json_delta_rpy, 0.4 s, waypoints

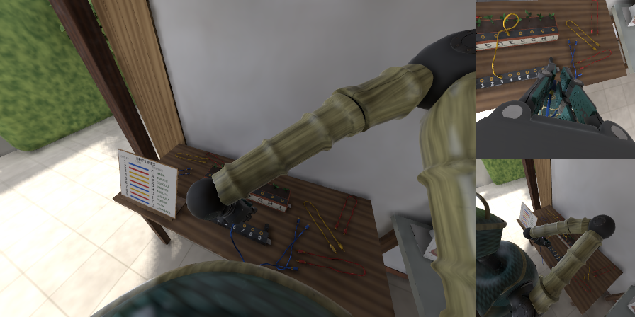R 397 111 374, 49 -26 -83, -47 -88 0, 12. Base. Head 23 42. Camera 127 32 858, 69 29 -66, 39 -92 0

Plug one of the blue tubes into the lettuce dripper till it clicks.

{"arm": {"position": {"x": 7.0, "y": 73.3, "z": 66.9}, "rotation": {"roll": 4.5, "pitch": 7.6, "yaw": 14.3}, "grip": 0.00}, "base": {"forward": 0.2, "left": 0.0, "turn_left": 0.0}}
